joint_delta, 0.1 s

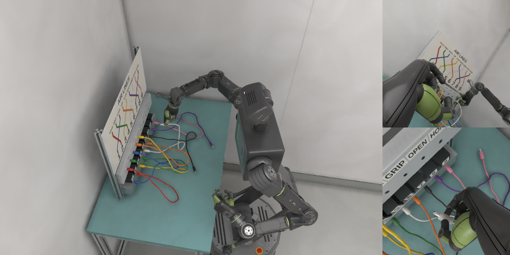R joints 51 67 -45 114 70 -89 134, 465 -296 175, 27 62 -73, 12 -78 -62, 1, tips 18 34 107, 18 56 110, 7 45 63, -10 43 55, -22 42 51. L joints -48 14 29 134 143 -62 -30, 209 180 250, 8 -99 9, -87 -11 -49, 17, tips 17 -25 106, 17 -69 108, 6 -44 75, -10 -40 66, -21 -39 59. Torso joints 454. Base. Camera 389 1038 1746, -3 -64 -77, -100 7 -2

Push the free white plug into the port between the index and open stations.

R479489516487481527636499t504524482i507471476m500500500r500500500l500500501 L500500500500500500500501t500500500i500500500m500500500l500500499
